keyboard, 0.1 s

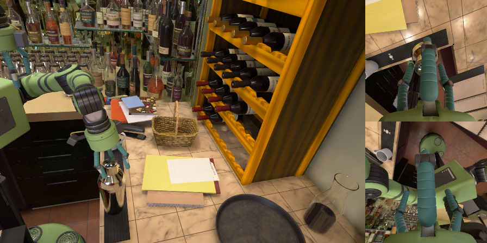R -452 313 602, 0 100 0, -28 0 -96, 102. L -151 525 505, 24 97 -2, 39 -12 -91, 69. Camera 747, 6 55 83, 99 -11 0

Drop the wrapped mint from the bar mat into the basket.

L> a4 r14 w2
